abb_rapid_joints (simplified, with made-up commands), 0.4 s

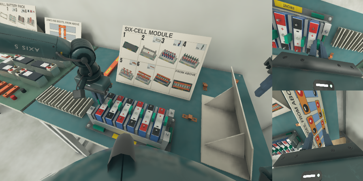R joints 97 93 -75 124 -78 108 -117, 302 -401 232, 0 0 -100, -49 -87 0, 33. L joints 114 29 -123 109 -76 64 46, 421 112 111, 2 -1 -100, 42 91 0, 8. Torso joints 404. Base. Head -5 47. Camera 108 -7 491, 68 -6 -73, -8 -100 0
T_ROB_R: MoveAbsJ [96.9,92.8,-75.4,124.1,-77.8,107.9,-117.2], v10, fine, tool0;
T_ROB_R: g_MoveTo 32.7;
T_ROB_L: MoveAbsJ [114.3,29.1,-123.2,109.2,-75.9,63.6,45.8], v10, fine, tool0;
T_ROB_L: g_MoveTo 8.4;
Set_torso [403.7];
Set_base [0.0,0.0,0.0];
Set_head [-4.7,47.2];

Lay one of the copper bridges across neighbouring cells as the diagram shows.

T_ROB_L: MoveAbsJ [114.1,29.1,-123.3,109.3,-76.1,63.4,45.8], v10, fine, tool0;
T_ROB_L: g_MoveTo 18.4;
Set_base [-0.1,0.0,0.0];
